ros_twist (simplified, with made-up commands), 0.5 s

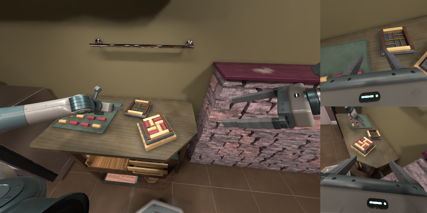R 475 -167 1098, 35 68 -65, 92 -39 8, 128. L 576 438 893, 71 3 -70, 4 -100 0, 83. Base. Camera 136 21 1367, 73 18 -66, 24 -97 0

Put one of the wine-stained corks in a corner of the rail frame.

right_twist: {linear: {x: 0.000, y: 0.001, z: 0.000}, angular: {x: 0.00, y: 0.00, z: 0.00}}
right_gripper: {position: 0.128}
left_twist: {linear: {x: -0.079, y: 0.129, z: -0.057}, angular: {x: 0.01, y: 0.00, z: 0.04}}
left_gripper: {position: 0.061}
cmd_vel: {linear: {x: 0.000, y: 0.000}, angular: {z: 0.000}}
